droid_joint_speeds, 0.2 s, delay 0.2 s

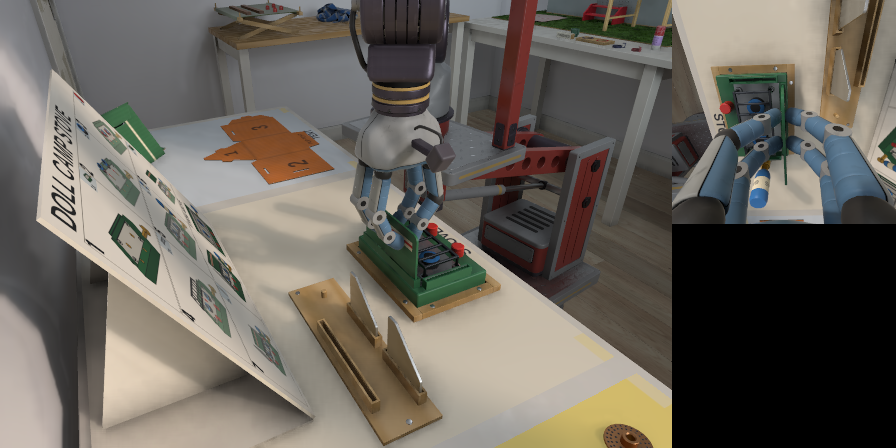R joints -47 28 110 0 43 55, 658 375 86, 0 -1 -100, 99 -14 0, 2, tips 18 -9 147, 18 9 147, -18 9 146, -18 -9 147. Torso joints 329. Base. Camera 985 760 393, -46 -73 -51, -84 55 -4

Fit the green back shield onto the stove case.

[0.00, 0.00, 0.00, 0.00, 0.00, 0.00, 0.88, 0.000, -0.008, 0.000, 0.000, 0.013, 0.000, 0.000, 0.011, 0.000, 0.000, -0.012, 0.000, 0.000, 0.000, 0.000, 0.00]
